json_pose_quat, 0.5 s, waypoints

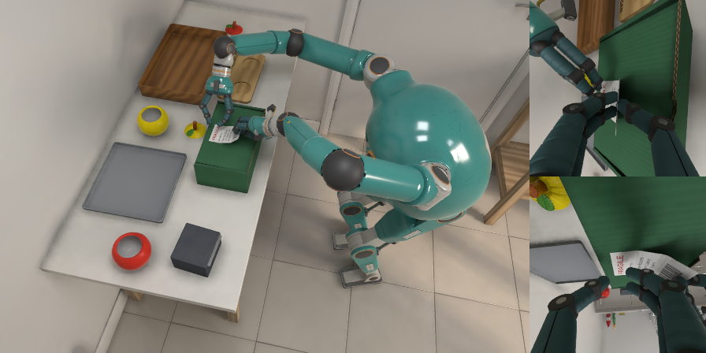R 656 -142 934, 19 62 -76, -95 32 2, 22, tips 0 -20 146, 12 19 147, -12 19 147. L 575 -95 933, 57 -50 -65, -66 19 -73, 0, tips 0 7 145, 12 -6 146, -12 -7 146. Base. Camera 613 795 1968, -8 -56 -82, -100 9 3
{"right": {"position": [0.656, -0.142, 0.934], "rotation": [0.275, -0.543, 0.765, 0.210], "gripper": 0.022, "thumb": [0.000, -0.020, 0.146], "index": [0.012, 0.019, 0.147], "middle": [-0.012, 0.019, 0.147]}, "left": {"position": [0.575, -0.095, 0.933], "rotation": [0.114, -0.492, 0.763, -0.404], "gripper": 0.000, "thumb": [0.000, 0.007, 0.145], "index": [0.012, -0.006, 0.146], "middle": [-0.012, -0.007, 0.146]}, "base": [0.000, 0.000, 0.000]}

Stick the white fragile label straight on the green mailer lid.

{"right": {"position": [0.657, -0.141, 0.918], "rotation": [0.276, -0.546, 0.763, 0.209], "gripper": 0.021, "thumb": [0.000, -0.021, 0.145], "middle": [-0.012, 0.019, 0.146]}, "left": {"position": [0.575, -0.095, 0.930], "rotation": [0.103, -0.498, 0.766, -0.393], "thumb": [0.000, 0.000, 0.142], "index": [0.012, 0.001, 0.143], "middle": [-0.012, -0.001, 0.144]}}
